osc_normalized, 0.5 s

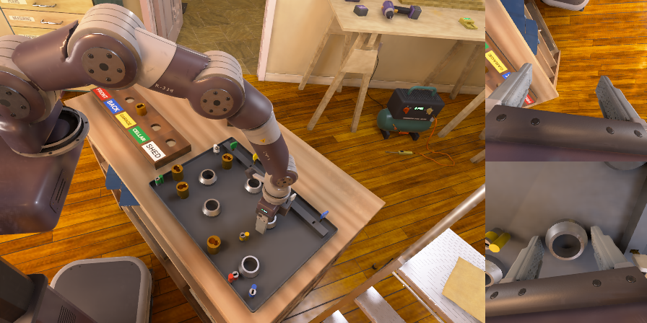R 46 -641 820, 0 0 -100, 76 -65 0, 70. L 345 59 1100, 0 0 -100, 0 100 0, 94. Base. Camera -358 -466 1555, 64 -13 -76, -11 -99 7

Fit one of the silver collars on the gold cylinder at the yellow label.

[-0.003, -0.001, 0.023, 0.000, 0.000, 0.000, 0.04, 0.000, 0.000, 0.000, 0.000, 0.000, 0.000, -1.00, 0.000, 0.000, 0.000]
